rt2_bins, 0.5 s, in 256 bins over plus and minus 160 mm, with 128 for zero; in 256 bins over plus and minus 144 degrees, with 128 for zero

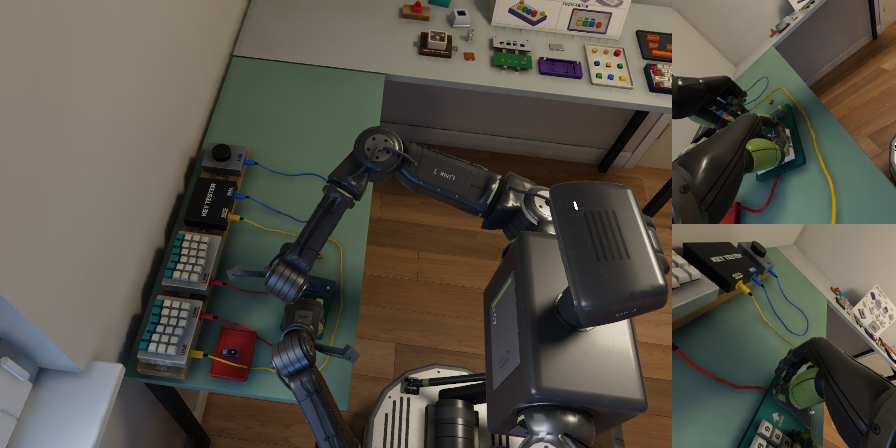R 501 -169 54, -1 -4 -100, 2 -100 4, 8, tips 15 34 124, 23 60 126, 5 55 124, -10 40 66, -22 39 59. L 438 -67 17, -1 -13 -99, -2 99 -12, 0, tips 33 -78 94, 24 -100 124, 6 -40 64, -10 -38 59, -22 -38 55. Base. Camera 379 390 1140, 3 -55 -84, -99 -12 4

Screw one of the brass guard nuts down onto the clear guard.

0 115 131 135 128 128 128 194 128 124 128 128 132 128 129 136 130 128 128 128 128 128 128 128 129 128 128 128 128 255 128 128 128 131 122 127 128 128 128 128 128 128 128 128 128 128 128 128
